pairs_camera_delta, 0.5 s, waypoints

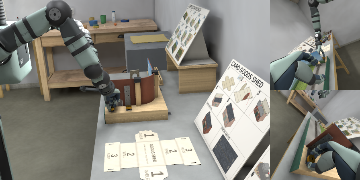R -101 73 1317, 3 89 45, 35 -43 83, 19, tips 12 22 104, 20 53 105, 5 53 105, -8 34 52. L -220 -115 1476, 1 99 -10, -56 9 82, 39, tips 13 -13 105, 20 -65 106, 5 -65 106, -8 -34 56. Base. Camera 590, -5 -94 -35

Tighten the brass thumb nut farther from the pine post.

R: position x=+0 y=+0 z=+0 rotation rx=+1.1 ry=+15.4 rz=+5.5 grip=-16 thumb thumb_x=+4 thumb_y=+23 thumb_z=-7 index index_x=-2 index_y=-14 index_z=-4 middle middle_x=+0 middle_y=-12 middle_z=-5 ring ring_x=+0 ring_y=+0 ring_z=-3 | L: position x=+0 y=+0 z=+0 thumb thumb_x=+0 thumb_y=+1 thumb_z=+0 index index_x=+0 index_y=+0 index_z=+0 middle middle_x=+0 middle_y=+0 middle_z=+0 ring ring_x=+0 ring_y=+0 ring_z=+0 | base forward=+0 left=+0 turn_left=+0.0
